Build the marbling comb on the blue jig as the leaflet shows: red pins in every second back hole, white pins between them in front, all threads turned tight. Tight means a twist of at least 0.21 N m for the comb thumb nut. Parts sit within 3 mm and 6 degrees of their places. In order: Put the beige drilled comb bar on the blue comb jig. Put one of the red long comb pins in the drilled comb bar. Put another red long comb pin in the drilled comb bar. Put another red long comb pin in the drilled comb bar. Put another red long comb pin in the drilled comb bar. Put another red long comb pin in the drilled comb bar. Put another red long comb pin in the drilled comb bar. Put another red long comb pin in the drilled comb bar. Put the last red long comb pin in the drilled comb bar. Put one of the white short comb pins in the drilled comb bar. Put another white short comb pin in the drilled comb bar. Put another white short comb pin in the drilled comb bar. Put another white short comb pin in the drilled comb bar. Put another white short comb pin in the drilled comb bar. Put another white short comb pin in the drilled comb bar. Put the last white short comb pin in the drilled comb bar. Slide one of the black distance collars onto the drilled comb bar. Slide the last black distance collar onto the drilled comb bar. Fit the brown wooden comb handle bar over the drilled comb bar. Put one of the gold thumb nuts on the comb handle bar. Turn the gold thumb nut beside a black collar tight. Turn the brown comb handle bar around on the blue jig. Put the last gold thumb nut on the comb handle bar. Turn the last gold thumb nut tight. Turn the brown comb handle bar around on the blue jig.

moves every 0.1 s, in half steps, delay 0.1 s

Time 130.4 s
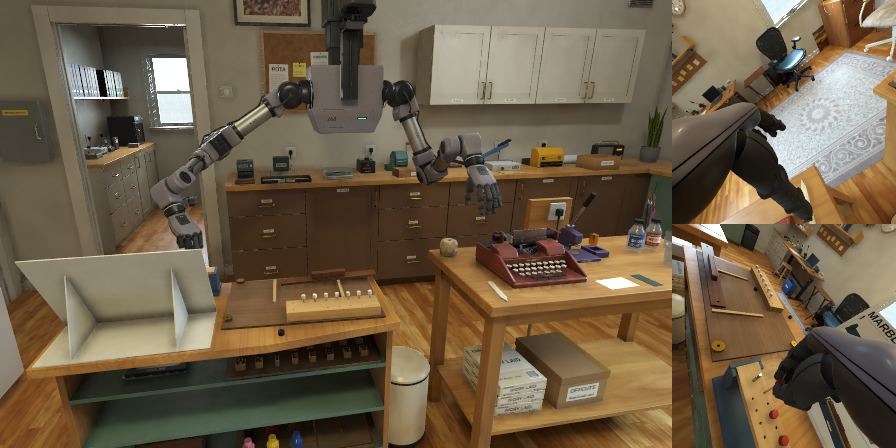C518 R384623556500600500576500436003t515537624i521556625m505555625r488543556l472540551e385546642 L617590576500600500482500598096t515512623i526395624m505394625r484394622l460398603e598579671

R500516500
R500532500
R502542500
R500546500498498500500
R500538500
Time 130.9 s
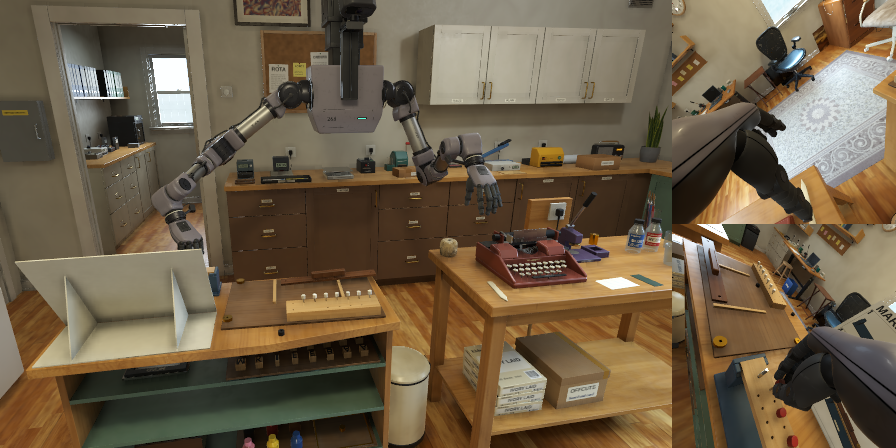C518 R384630556501600500577499436003t515537624i521556625m505555625r488543556l472540551e388551640 L617590576500600500482500598096t515512623i526395624m505394625r484394622l460398603e598579671

R500526500500500500500t500508498i500494498m500496499
R500514500t500503499i500498499m500499499
R500508500t501500500i500501500m500501500
Rt501500500
Rt500499500i500501500m500501500
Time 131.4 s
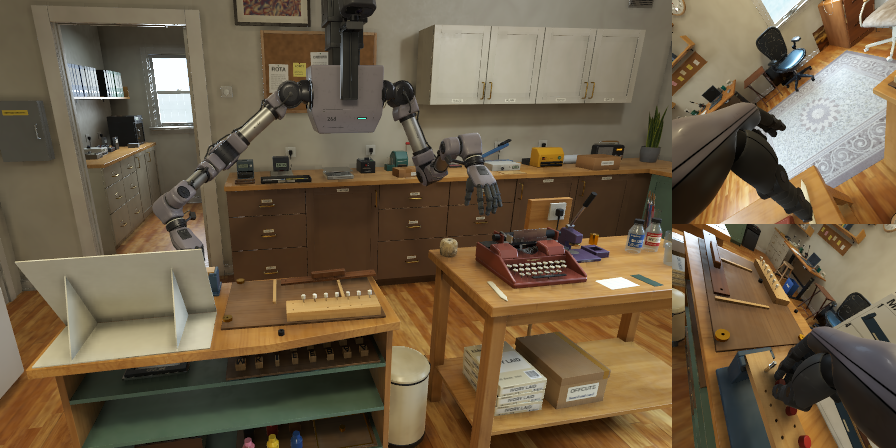C518 R384635556501600499577499436006t515536624i521557625m505556625r488543556l472540551e392554637 L617590576500600500482500598096t515512623i526395624m505394625r484394622l460398603e598579671

Ri500501500m500501500
Rt500497500i500503500m500503500
Rt500496500i500504500m500504500
Rt500495500i500504500
Rt500498500i500502500m500500499
R500486500t500495500i500505500m500502500r500499502l500499501
R502462500t500495500i501506500m500503500r500499505l500499504
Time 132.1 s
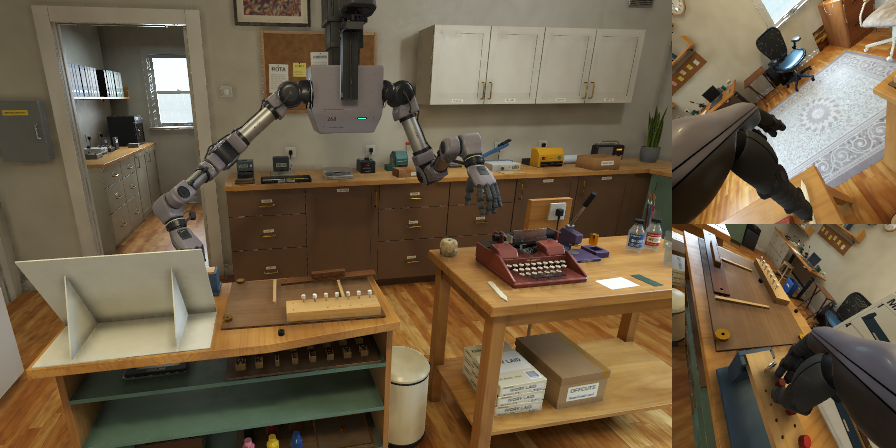C518 R384635556501600499577499436014t515532624i522561625m505560625r488543556l472540551e392554637 L617590576500600500482500598096t515512623i526395624m505394625r484394622l460398603e598579671

R516450489500506500500t500498500i500503500r500499505l500499504
R541452477500516500500t500501500i500499500r500499505l500499505
R565468465500524500500r500499505l500499504
R578486458500528500500r500499505l500499504
R587496453500530498500
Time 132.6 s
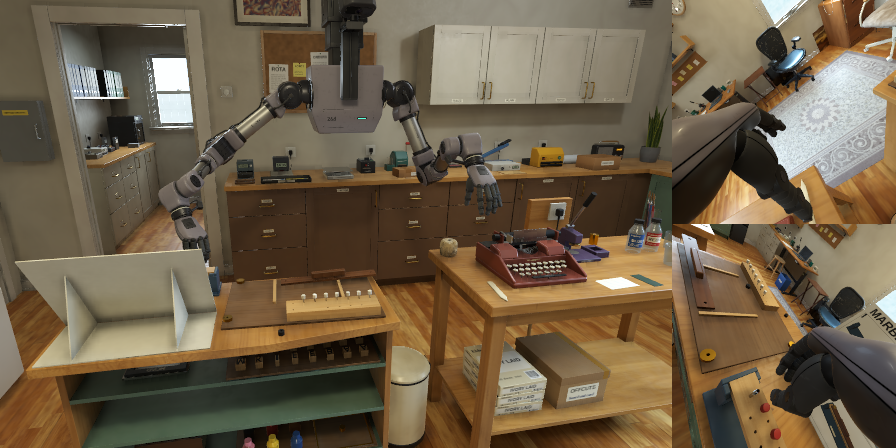C518 R393625550500600500568500427019t515529624i522564625m505563625r489541564l473538558e390554643 L616590576500600500482500598096t515512623i526395624m505394625r484394622l460398603e598579671

R585500453500532498500
R580506456498530500500
R574514459498528500500
R555526468500520500500
R530538483500510502500
